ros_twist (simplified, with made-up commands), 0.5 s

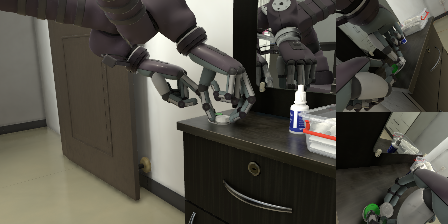R 675 -429 641, 3 -1 -100, 28 -96 1, 27, tips 14 21 140, 24 61 140, 6 63 140, -9 32 70, -22 32 62. L 679 -320 624, 10 -25 -96, -38 88 -27, 0, tips 35 -89 105, 30 -119 139, 5 -31 67, -9 -29 61, -21 -31 56. Camera 92 -680 789, 81 54 -21, 55 -84 -4

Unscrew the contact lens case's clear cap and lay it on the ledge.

right_twist: {linear: {x: 0.000, y: 0.000, z: 0.001}, angular: {x: 0.01, y: 0.00, z: 0.95}}
right_gripper: {position: 0.008}
right_thumb: {thumb_x: 0.001, thumb_y: 0.014, thumb_z: -0.003}
right_index: {index_x: -0.001, index_y: -0.008, index_z: -0.002}
right_middle: {middle_x: 0.000, middle_y: -0.009, middle_z: -0.001}
right_ring: {ring_x: 0.000, ring_y: 0.001, ring_z: -0.014}
right_little: {little_x: 0.000, little_y: 0.002, little_z: -0.009}
left_twist: {linear: {x: 0.000, y: 0.000, z: 0.002}, angular: {x: 0.00, y: 0.00, z: 0.00}}
left_gripper: {position: 0.000}
left_thumb: {thumb_x: 0.000, thumb_y: 0.000, thumb_z: 0.000}
left_index: {index_x: 0.000, index_y: 0.000, index_z: 0.000}
left_middle: {middle_x: 0.000, middle_y: 0.000, middle_z: 0.000}
left_ring: {ring_x: 0.000, ring_y: 0.000, ring_z: 0.000}
left_little: {little_x: 0.000, little_y: 0.000, little_z: 0.000}
